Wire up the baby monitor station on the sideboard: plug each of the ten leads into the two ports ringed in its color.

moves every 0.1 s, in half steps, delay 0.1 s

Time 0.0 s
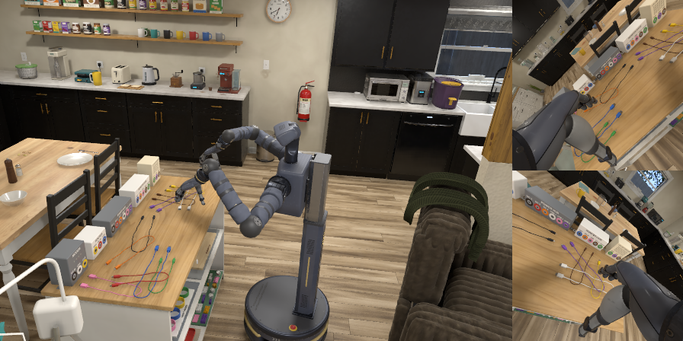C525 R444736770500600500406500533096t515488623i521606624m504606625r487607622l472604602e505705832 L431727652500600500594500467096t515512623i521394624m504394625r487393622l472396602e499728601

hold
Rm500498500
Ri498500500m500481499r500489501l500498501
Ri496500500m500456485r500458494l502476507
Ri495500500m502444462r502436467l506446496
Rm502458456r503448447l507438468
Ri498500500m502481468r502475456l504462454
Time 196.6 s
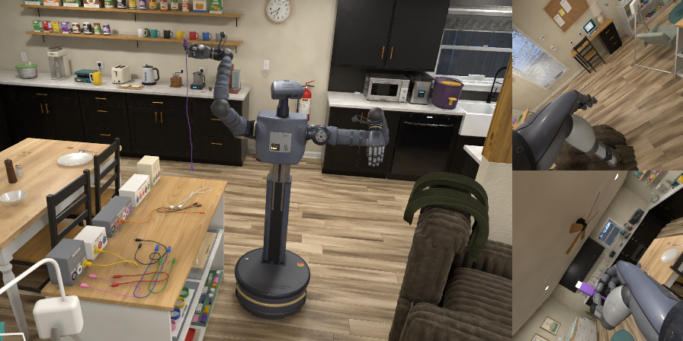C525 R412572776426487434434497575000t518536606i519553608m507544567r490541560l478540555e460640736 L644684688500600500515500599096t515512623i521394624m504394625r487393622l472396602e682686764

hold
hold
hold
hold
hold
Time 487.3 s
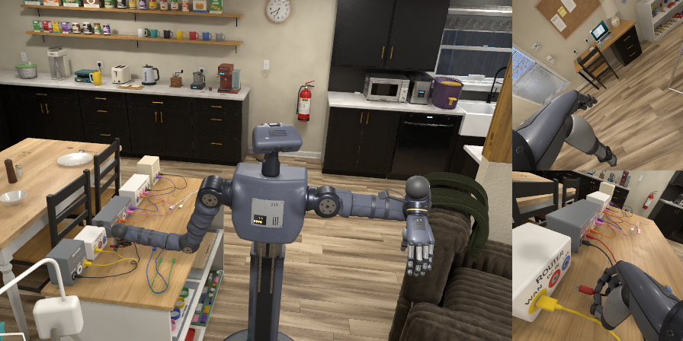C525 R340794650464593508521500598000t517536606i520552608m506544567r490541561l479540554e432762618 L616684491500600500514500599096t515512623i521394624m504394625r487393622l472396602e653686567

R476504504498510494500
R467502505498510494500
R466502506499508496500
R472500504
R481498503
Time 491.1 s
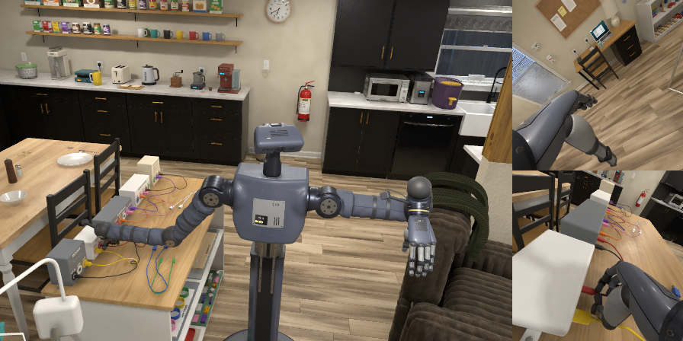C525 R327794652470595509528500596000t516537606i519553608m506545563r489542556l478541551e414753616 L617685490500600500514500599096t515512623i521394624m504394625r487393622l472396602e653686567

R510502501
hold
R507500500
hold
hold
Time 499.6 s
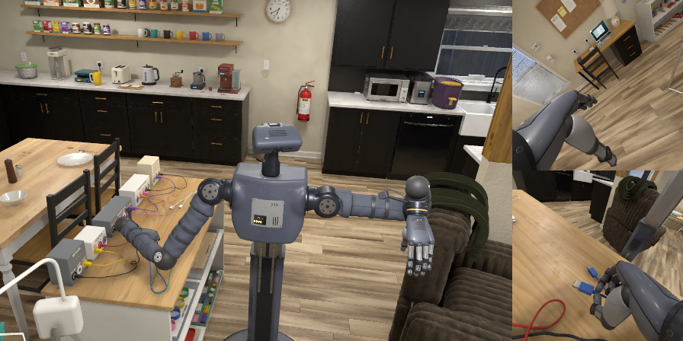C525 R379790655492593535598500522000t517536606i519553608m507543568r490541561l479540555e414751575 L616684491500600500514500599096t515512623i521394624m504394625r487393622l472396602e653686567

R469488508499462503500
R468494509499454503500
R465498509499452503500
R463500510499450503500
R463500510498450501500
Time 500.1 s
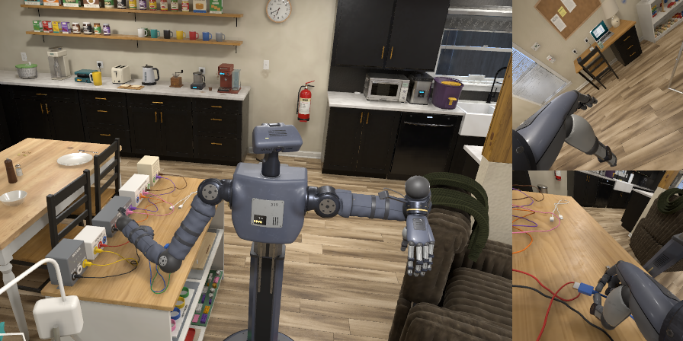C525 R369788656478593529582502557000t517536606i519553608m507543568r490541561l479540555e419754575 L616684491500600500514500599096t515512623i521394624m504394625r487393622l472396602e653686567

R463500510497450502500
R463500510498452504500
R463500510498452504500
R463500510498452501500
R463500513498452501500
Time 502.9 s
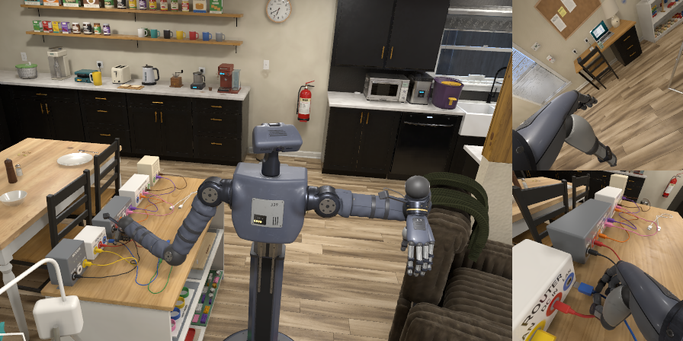C525 R335795662453588497512509599000t518536606i519552608m507543568r490541561l479540555e421759592 L616684491500600500514500599096t515512623i521394624m504394625r487393622l472396602e653686567

hold
hold
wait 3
R496500501501500504500
R492498503502500506500
R492500503
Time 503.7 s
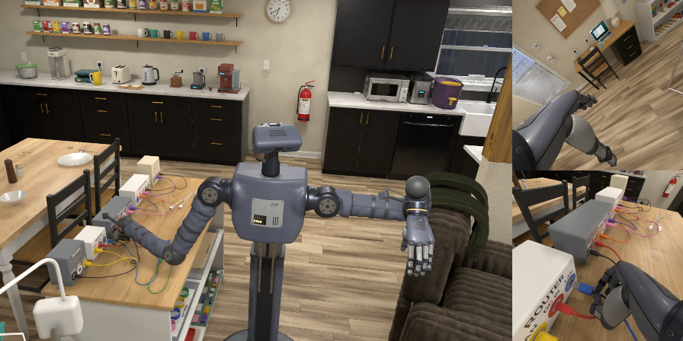C525 R334795662452588498512509599000t518536606i519552608m507543568r490541561l479540555e420759592 L616684491500600500514500599096t515512623i521394624m504394625r487393622l472396602e653686567

R492498503501500502500
R493500500
R493500500
R491500501
R492498503
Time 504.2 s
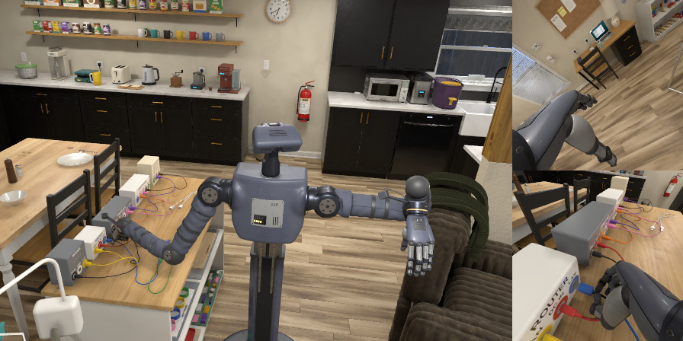C525 R332795663450587498512509599000t518536606i519552608m507543568r490541561l479540555e419759593 L616684491500600500514500599096t515512623i521394624m504394625r487393622l472396602e653686567

R494498502
hold
Rt501504499i501496498l500500499
Rm500501499r499500499
R496500501t501506498i501495497m500501498r499501498l500501499
R490500499t501509496i502492495l500501499
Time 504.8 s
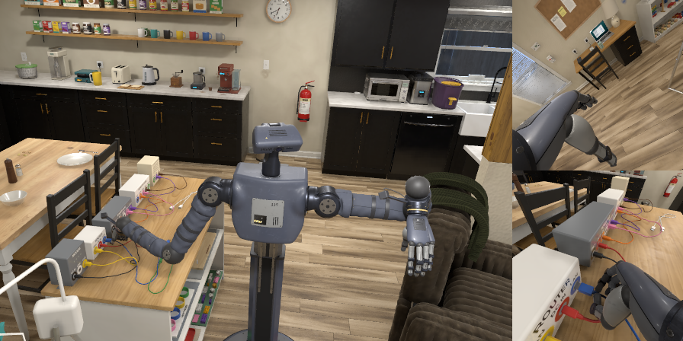C525 R331795663450587498512509599000t517536606i519553608m507544567r490541560l479540554e419758593 L616685491500600500514500599096t515512623i521394624m504394625r487393622l472396602e653686567

R486498500t501510495i502491494m500500497r500501498l500501498
R480498499r500501497
R479498497m500501498l500501498
R479498497i502490494m500501498
R476498499
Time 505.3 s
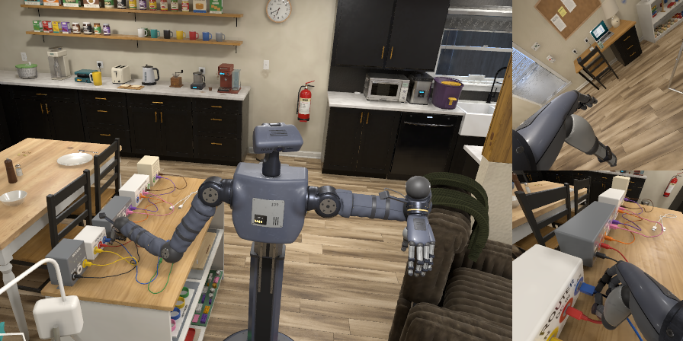C525 R329795663451587498512509599000t515538605i519553608m507545564r490543557l478542552e417757594 L616685491500600500514500599096t515512623i521394624m504394625r487393622l472396602e653686567

R472498502
R475498502
R474496500
R477496501
R487498502
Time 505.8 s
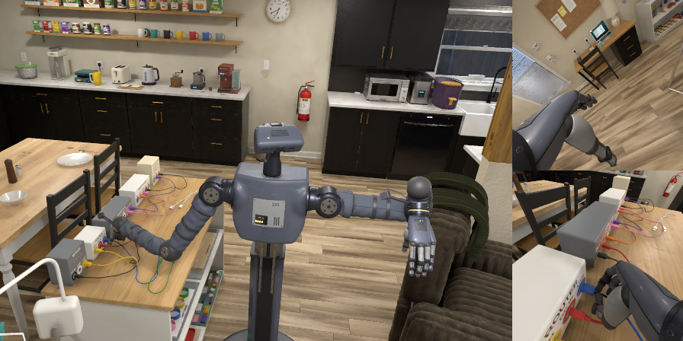C525 R328795663451587498513509599000t515538605i519553608m507545563r490543556l478542551e415756595 L617685490500600500514500599096t515512623i521394624m504394625r487393622l472396602e653686567

R499498503
R506500501
R507500500500500500500
hold
Rt502506497i502493495
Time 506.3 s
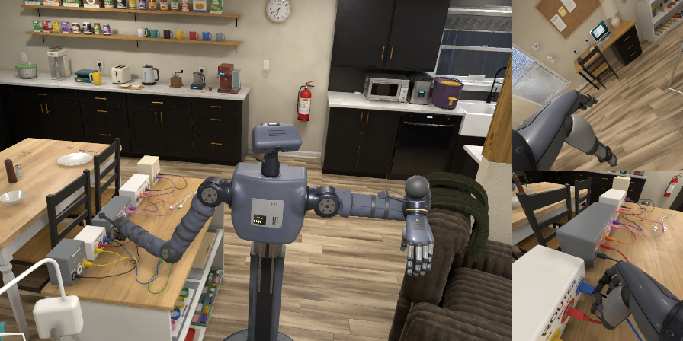C525 R329795663450587498512509599000t516538606i519553608m507545563r490543556l478542551e417757594 L616684491500600500514500599096t515512623i521394624m504394625r487393622l472396602e653686567

R504500499t502507497i502492495
Rt502508496i502491494
Rt501507497i500492495
R499500498t500504498i499495496m500499503r500499501l501499501
Rt500498500i500505499m500499504r500498504l501499503
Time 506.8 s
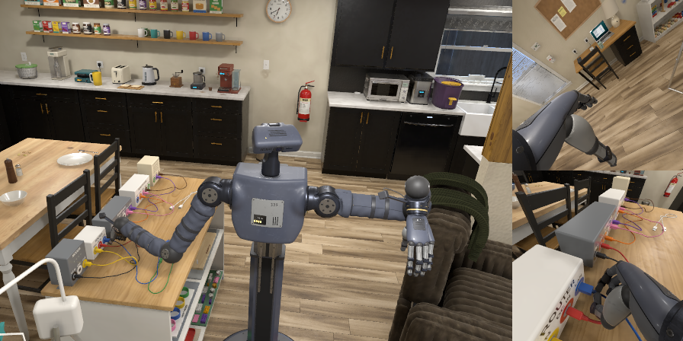C525 R329795663450587498512509599000t518537606i520553609m507545563r490543556l478542551e417757594 L616684491500600500514500599096t515512623i521394624m504394625r487393622l472396602e653686567

Rt499494501i498509499m500498509r500499506l501498504
Rt499493502i498510500m500499508r500499505l501498507
R503496501t500494500m500500507
R506488501t500498499i499503500r500500502l500499504
R513476498t500500499r500500502
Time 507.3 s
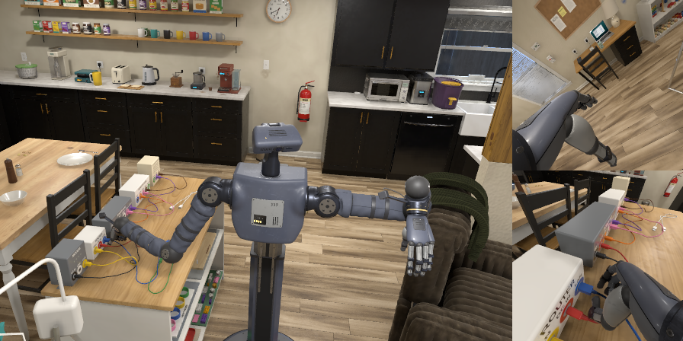C525 R329794663450587498512509599008t517530607i518563608m507543573r490541563l479539559e417757594 L616684491500600500514500599096t515512623i521394624m504394625r487393622l472396602e653686567

R523468495r500500502
R538462492500504500500r500500502
R551460490499510498500
R564466491501522497500r500499501
R572476493501534494500
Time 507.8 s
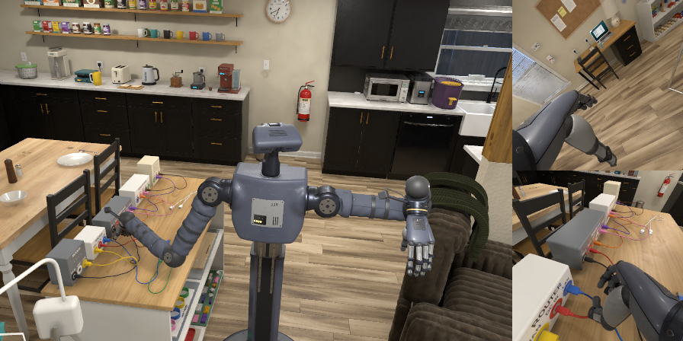C525 R339785661450587501517509598008t517531606i518564608m507544574r490541566l479539560e421759589 L616684491500600500514500599096t515512623i521394624m504394625r487393622l472396602e653686567

R577490493500546493500
R577498493500556493500e501492458
R578504494500562493500e497490466
R579504496499564491500
R578504494499564491500
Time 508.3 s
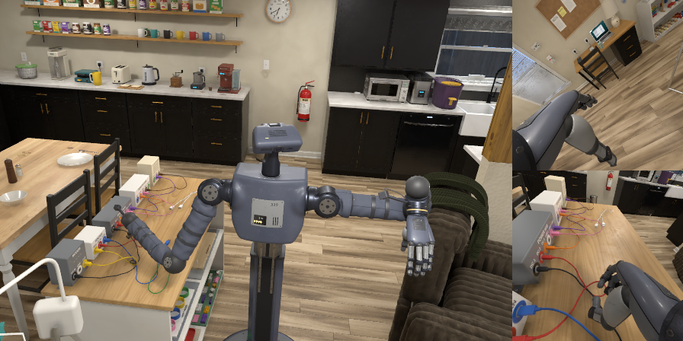C525 R360784661461589522560507580008t517531606i518564608m507544574r490540566l479539560e422757577 L616685491500600500514500599096t515512623i521394624m504394625r487393622l472396602e653686567

R575504494499564491500
R573504495496564491500
R571504499494564492500
R568508498496560493500
R565510500496556493500
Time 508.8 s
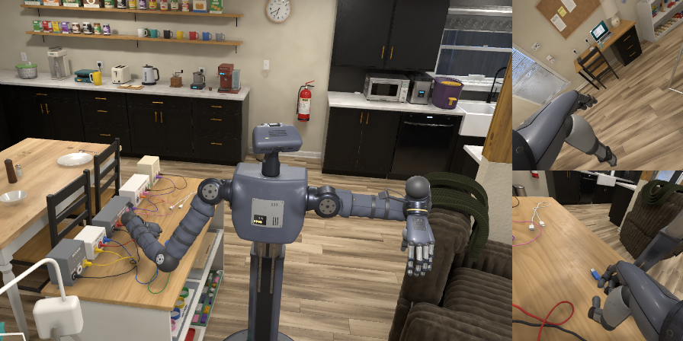C525 R380785660484592535594503534008t517531606i518564608m507544574r490540566l479539560e416752573 L616685491500600500514500599096t515512623i521394624m504394625r487393622l472396602e653686567

R554518502496546493500
R543524507497534495500
R530530509498520497500
R519528511499510498500
R511522509500504500500
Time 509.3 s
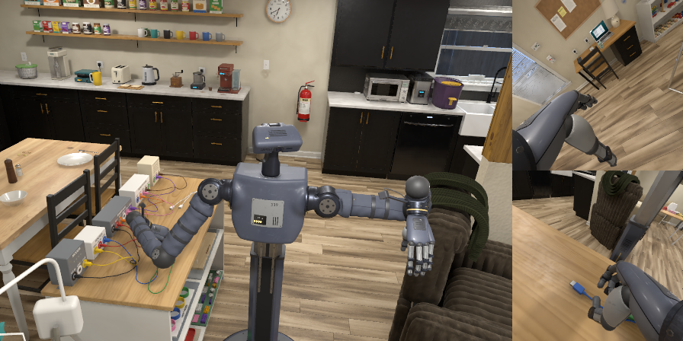C525 R393791661499594535600500502008t517531606i518564608m507544574r490540566l479539560e412750576 L616684491500600500514500599096t515512623i521394624m504394625r487393622l472396602e653686567

R506514506
R502508503
hold
hold
R500500500
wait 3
R499506503
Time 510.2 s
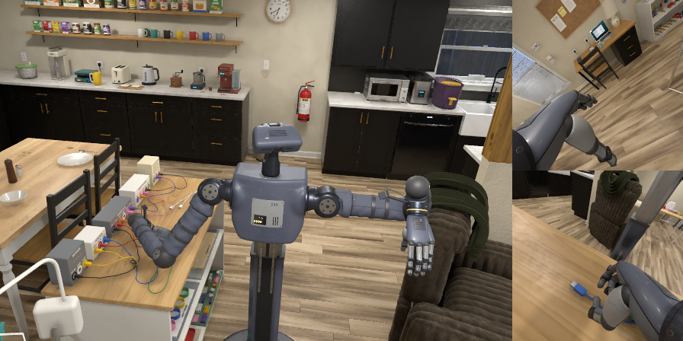C525 R394793663500594535600500501008t517531606i518564608m507544574r490540566l479539560e413751578 L616684491500600500514500599096t515512623i521394624m504394625r487393622l472396602e653686567

R500514507500502500500
R501524512
R499530513
R501532512
R499526510503500501500
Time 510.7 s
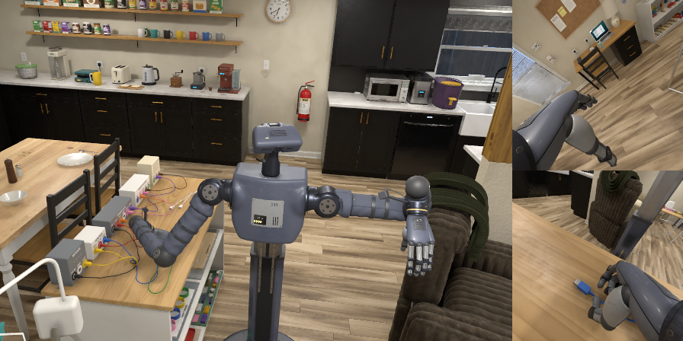C525 R394799665500594535600500500008t517531606i518564608m507544574r490540566l479539560e413752580 L616684491500600500514500599096t515512623i521394624m504394625r487393622l472396602e653686567

R501520509
R502516506
R501512504
R499508503
hold
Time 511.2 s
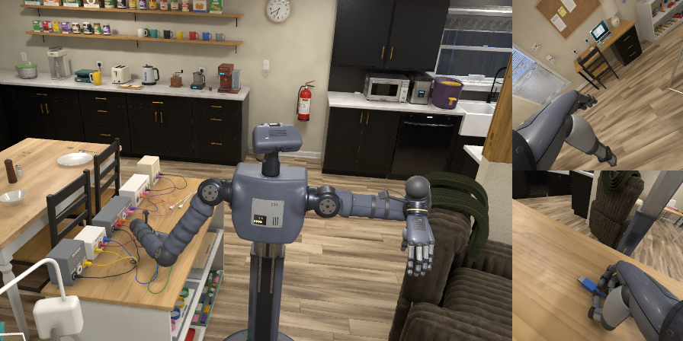C525 R394804667500593537600500500008t517531606i518564608m507544574r490540566l479539560e413753582 L616684491500600500514500599096t515512623i521394624m504394625r487393622l472396602e653686567

hold
R498502501t500504500i500496500
Ri501495500
hold
Rt500502500i501495500
Ri500495500
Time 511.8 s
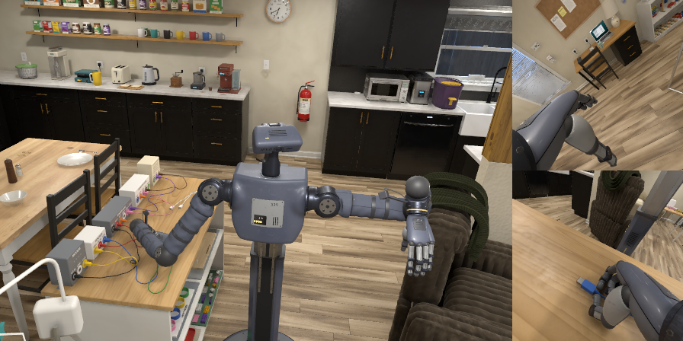C525 R394804667500593537600500500002t518534606i519559608m507544574r490540566l479539560e413753583 L616685491500600500514500599096t515512623i521394624m504394625r487393622l472396602e653686567

Rt500502500
Rt500502500i500495500
Rt500503500
R500502500t500501499i500498499l500500499
Rt500503498i501496498m500500497r500500497l501500497
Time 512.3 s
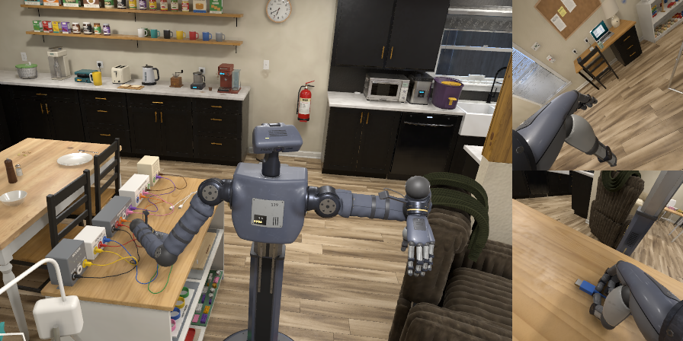C525 R394803667500593537600500500000t518536606i519554608m507544574r490540566l479539560e413753583 L616685491500600500514500599096t515512623i521394624m504394625r487393622l472396602e653686567

Rt500504498
R500500500m500500497r500500497
R500496500m500500497r500500497l501500497
R500492500t500503499m500500497
R498486501t500502500i500498499m500500497r500501497l500501498
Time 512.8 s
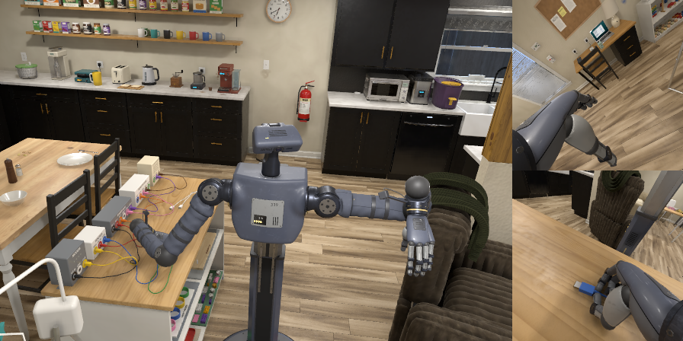C525 R394803667500593536600500500000t518537606i519553608m507544570r490540562l479539556e413753583 L616684491500600500514500599096t515512623i521394624m504394625r487393622l472396602e653686567

R498480501
R500476500t500502499r500502499
R500474500
R500474500
R500476500
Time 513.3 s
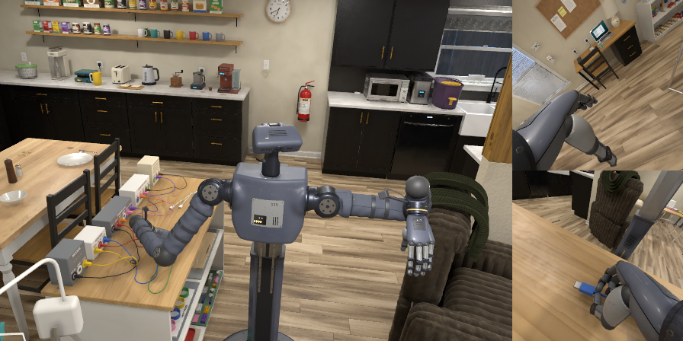C525 R394798667500593537600500500000t517536606i519553608m507544568r490541560l479540554e412752582 L616684491500600500514500599096t515512623i521394624m504394625r487393622l472396602e653686567

R500480500
R500488500
R500494500
hold
hold
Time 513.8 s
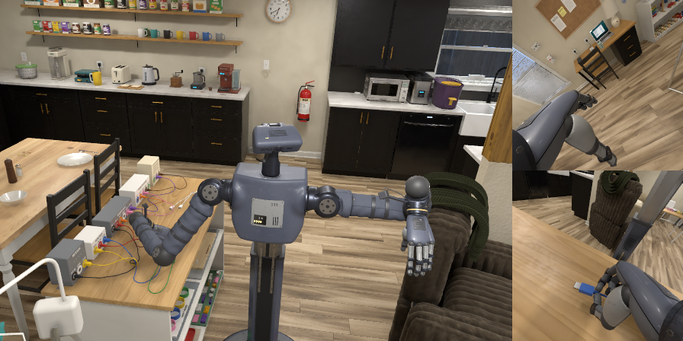C525 R394794667500593537600500500000t517536606i519553608m507544568r490542560l479540554e412752581 L616684491500600500514500599096t515512623i521394624m504394625r487393622l472396602e653686567

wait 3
R498494501
R494488502500498500500
R488478503500494500500
R481472503500488500500
R470472505500478500500
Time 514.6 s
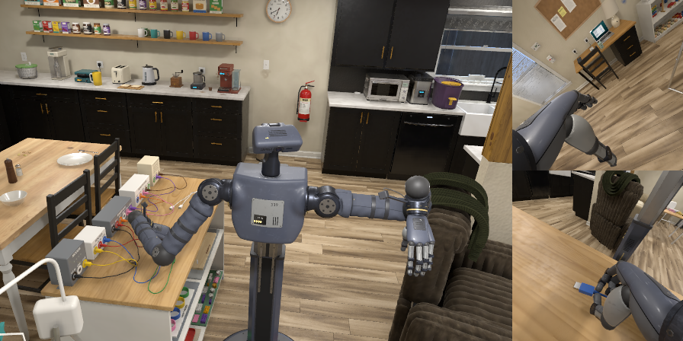C525 R393791667499593536600500502000t517536606i519553608m507544568r490542560l479540554e411751581 L616684491500600500514500599096t515512623i521394624m504394625r487393622l472396602e653686567

R464478507501468502500
R458488509499458503500
R453494509499452503500
R451498513501448502500
R448500513501446502500
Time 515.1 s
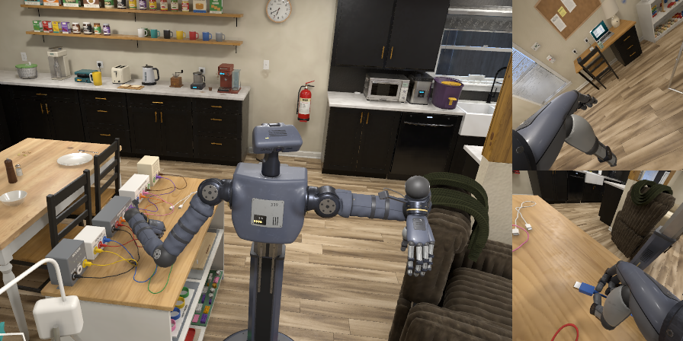C525 R382787669487593534594501533000t517536606i519553608m507544568r490542560l479540554e413752580 L616684491500600500514500599096t515512623i521394624m504394625r487393622l472396602e653686567

R448500513499446503500
R447498514501448504500e523518513
R447500514501448504500e523518521
R444502513499446503500
R444500513498446501500t501503499i501497499
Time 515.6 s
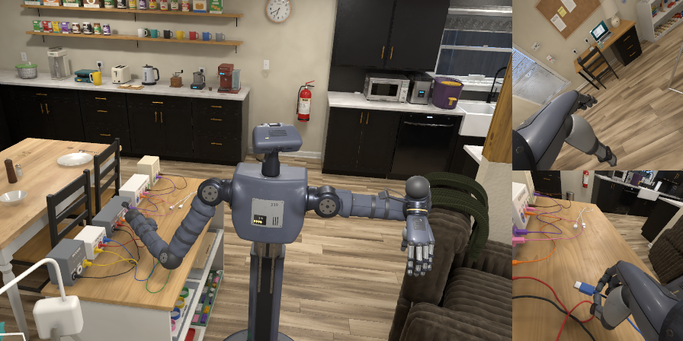C525 R367787672470593524568503574000t517536606i519553608m507544568r490542560l479540554e419757583 L616684491500600500514500599096t515512623i521394624m504394625r487393622l472396602e653686567

R444500513499448503500t501504498i501496498
R448500513499452503500m500500499r499500499l500501499
R456500510499458503500t500505498i500496498m500501498r499501498
R469500508499470503500i500495497m500500497l500501498
R482500505498482501500i501496498m500500497r500501498
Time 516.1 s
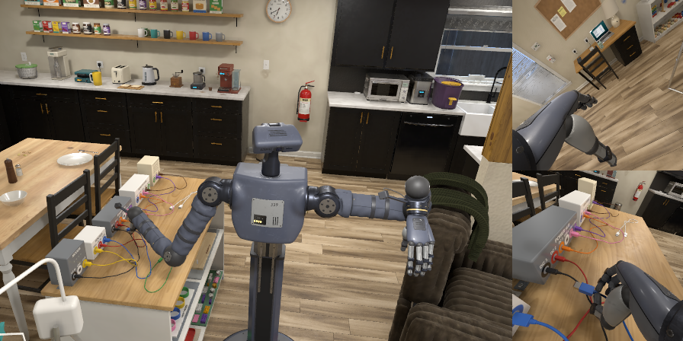C525 R353787674462592507528504596000t518536606i519553608m507544567r490542559l478541554e421759591 L616684491500600500514500599096t515512623i521394624m504394625r487393622l472396602e653686567

R491500501498492501500t501504498m500500498
Rt501503499i501497499m500500501r501500500
Rm500500502r500499502l500500501
Rm500500503l501499502
Ri500497498
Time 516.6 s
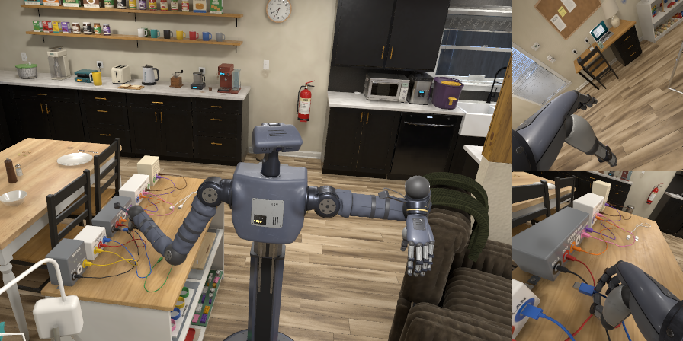C525 R350787675461592503520505598000t518536607i520553608m507544565r490542558l478541552e421759593 L616684491500600500514500599096t515512623i521394624m504394625r487393622l472396602e653686567

hold
B495500500
B485500500
B474500500
B464500499
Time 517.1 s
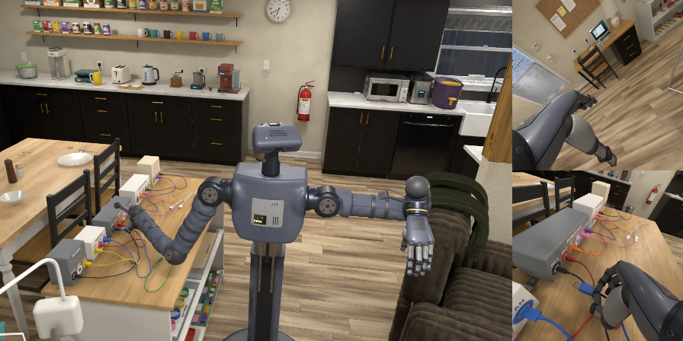C525 R351787676461592504520505598000t518536607i519553608m507544567r490541560l479540554e421759596 L616685492500600501514499599096t515512623i521394624m504394625r487393622l472396602e653686570

B455500499
B447500499
R499500503 B441500499
B436500499
B433500500
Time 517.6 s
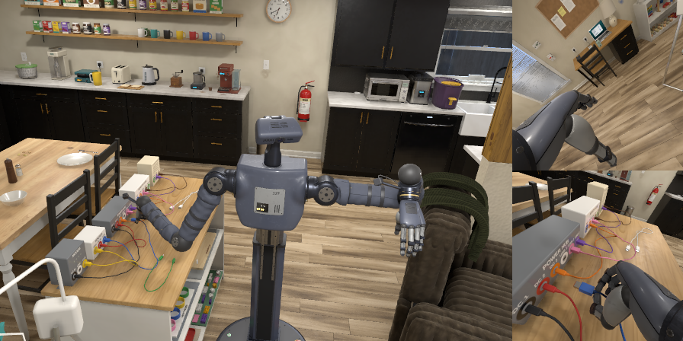C525 R354787702461592503520505598000t518536607i519553608m507544567r490541560l479540554e425759620 L619685517500600500514500599096t515512623i521394624m504394625r487393622l472396602e656686594

B431500500
B431500499
B433500499
B437500499
B442500500
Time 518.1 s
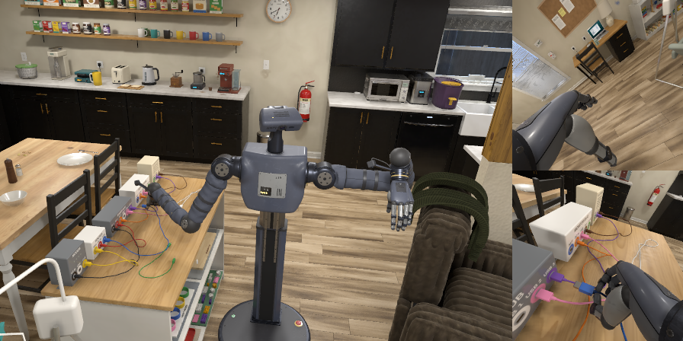C525 R360787738461592503521505598000t518536607i519553608m507544567r490541560l479540554e430759656 L624684553500600500514500599096t515512623i521394624m504394625r487393622l472396602e661686629

B448500500
B456500500
B466500500
B476500500
B487500500
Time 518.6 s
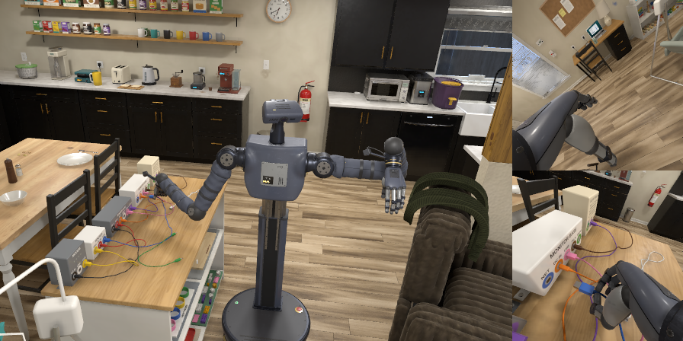C525 R364787764461592503521506598000t518536607i519553608m507544567r490541560l479540554e434759682 L628684580500600500514500599096t515512623i521394624m504394625r487393622l472396602e665686655

hold
hold
hold
hold
hold
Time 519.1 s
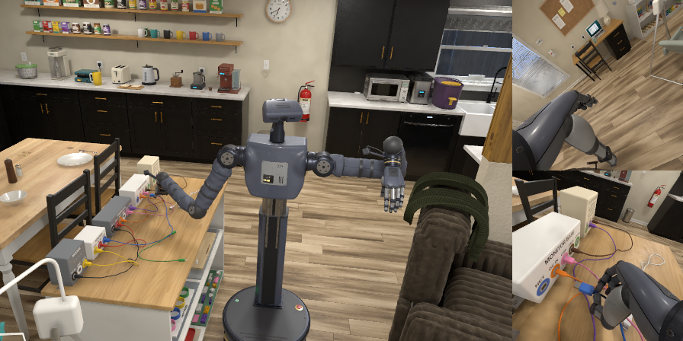C525 R364787767461592504521505598000t518536607i519553608m507544567r490541560l479540554e434759685 L628685581500600500514500599096t515512623i521394624m504394625r487393622l472396602e666686658

hold
hold
hold
hold
hold
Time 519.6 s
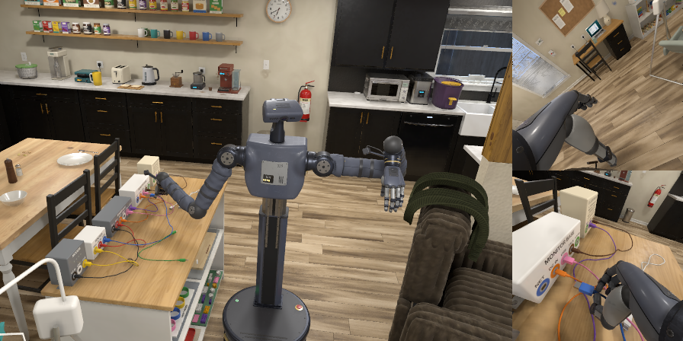C525 R364787767461592503521505598000t518536607i519553608m507544567r490541560l479540554e434759685 L628685582500600500514500599096t515512623i521394624m504394625r487393622l472396602e666686658

R492508498500498500500
R482516498
R472526494498496501500
R467530493498494501500
R465530494498494501500
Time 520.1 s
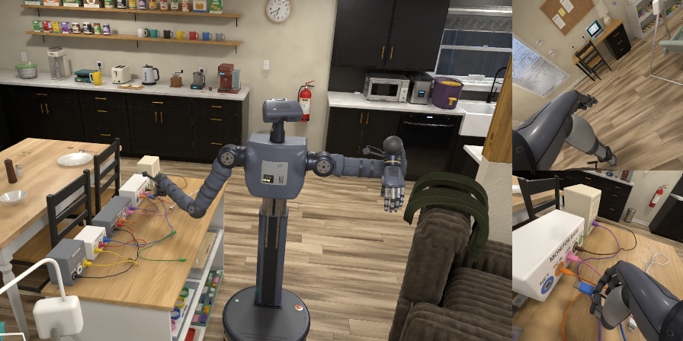C525 R360790766461592502519506598000t518536607i519553608m507544567r490541560l479540554e433759686 L628685582500600500514500599096t515512623i521394624m504394625r487393622l472396602e666686658

R465522497500496500500
R467512500
R471504503500498500500
R478500503
R487500502
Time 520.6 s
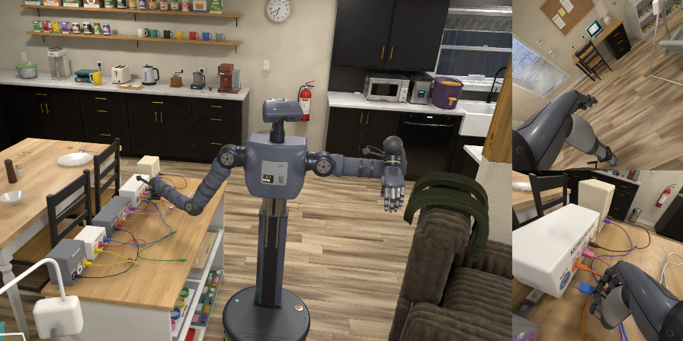C525 R352795766461592501516506599000t518536607i519553608m507544567r490541560l479540554e429757689 L628684582500600500514500599096t515512623i521394624m504394625r487393622l472396602e666686658

R494500502
R496500501
hold
hold
hold
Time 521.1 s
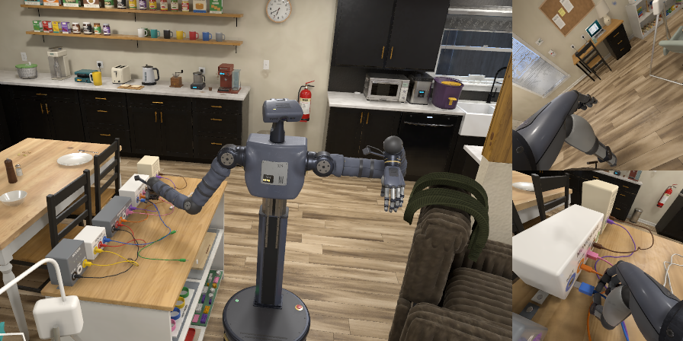C525 R349795766461592500515506599000t518536607i519553608m507544567r490541560l479540554e428756690 L628684582500600500514500599096t515512623i521394624m504394625r487393622l472396602e666686658

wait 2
R499500503498500501500
R495500503
R492498503499500503500
R492500503
R494500502
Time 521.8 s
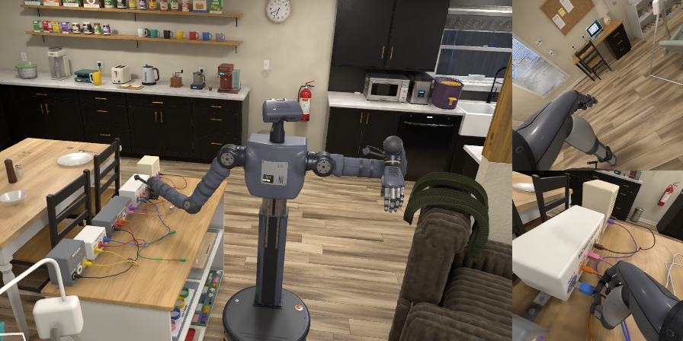C525 R348795766459591500515507599000t518536607i519553608m507544567r490541560l479540554e427755691 L628684582500600500514500599096t515512623i521394624m504394625r487393622l472396602e666686658

R493500500
R491500501
R491500501
hold
Rm500500501r500500501
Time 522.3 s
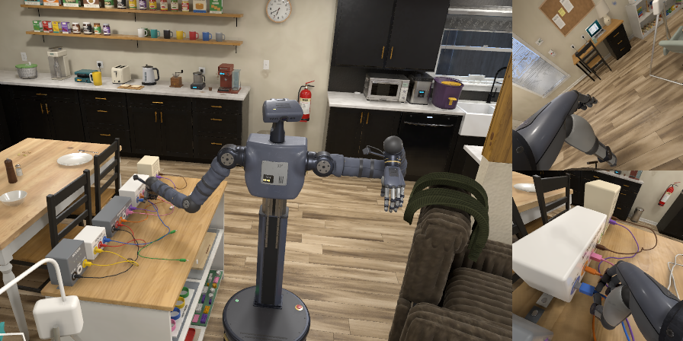C525 R347795767459591500515507599000t517536606i519553608m507544567r490541560l479540554e426755692 L629685582500600500514500599096t515512623i521394624m504394625r487393622l472396602e666686658

Rt501504498i501496498
Rm499500500r500500499
R496500501t501506497i501494497m500500498l500501499
R491500501t501509496i501492495r500501498
R486498500t502510495i502491494m500500497r500501498l500501498
R483498499t502510495r500501498
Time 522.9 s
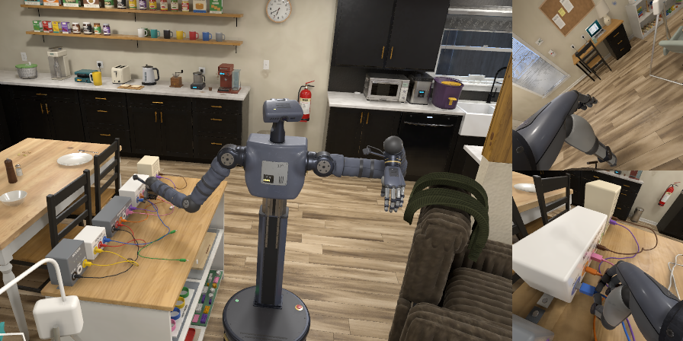C525 R346795767459591500515507599000t516537606i519553608m507544566r490542559l478541553e426754692 L629685582500600500514500599096t515512623i521394624m504394625r487393622l472396602e666686658

R478498500m500501498r500501498l500501498
R477500498
R474498500m500501499
R469496501
R467496500
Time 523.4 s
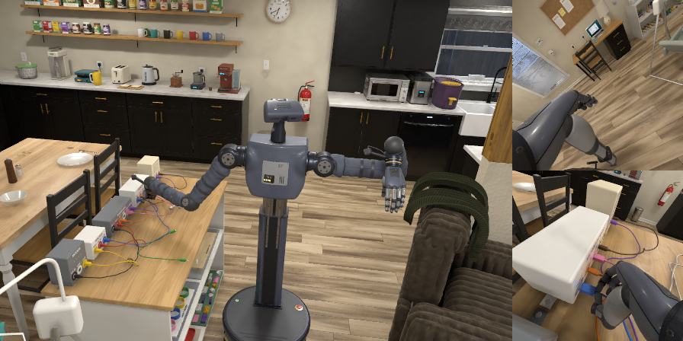C525 R345795767460592500516507598000t516538606i519553608m507545563r490543556l478542551e424753693 L629685582500600500515500599096t515512623i521394624m504394625r487393622l472396602e666686658

R471498500500498500500
R477496501
R488498503
R499498503
R504500502
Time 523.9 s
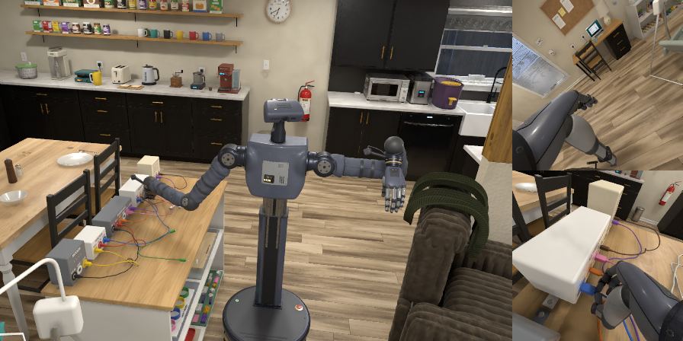C525 R344795767459591499515508599000t516538606i519553608m507545563r490543556l478542551e424753693 L629685582500600500514500599096t515512623i521394624m504394625r487393622l472396602e666686658

R507500500
R507498500
Rt502508496i502491495r499500499
Rt501509495
hold
hold
